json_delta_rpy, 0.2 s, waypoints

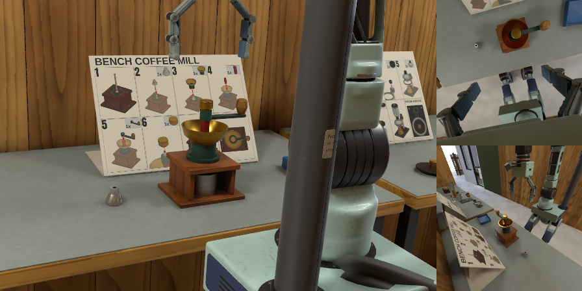R 421 5 326, 0 0 -100, 0 -100 0, 138. Base. Camera -557 526 506, 83 -47 -31, -47 -88 7

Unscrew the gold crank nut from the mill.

{"arm": {"position": {"x": 2.2, "y": -1.2, "z": -0.5}, "rotation": {"roll": 0.0, "pitch": 0.0, "yaw": -1.0}}, "base": {"forward": 0.0, "left": -0.1, "turn_left": 0.0}}
